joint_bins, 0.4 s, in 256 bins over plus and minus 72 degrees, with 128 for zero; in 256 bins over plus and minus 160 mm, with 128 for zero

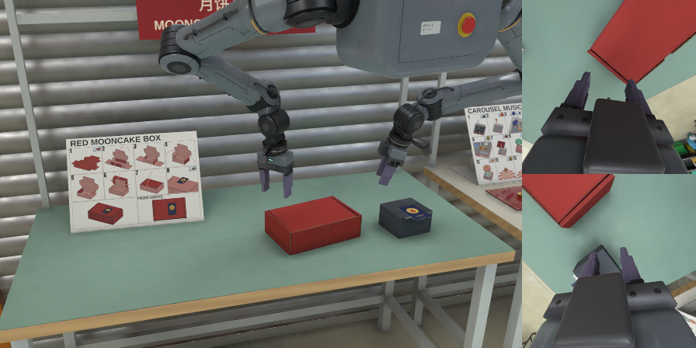R joints -8 51 -40 118 -34 -53 30, 291 -208 165, 28 14 -95, 85 -49 18, 40. L joints 68 34 -115 105 -51 -29 94, 348 138 173, 7 -8 -100, -87 -49 -2, 65. Torso joints 661. Base. Camera -854 798 775, 83 -42 -37, -46 -89 -1

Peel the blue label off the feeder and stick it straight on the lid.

111 142 104 143 209 121 59 109 128 128 128 128 128 128 128 178 128 128 128 128
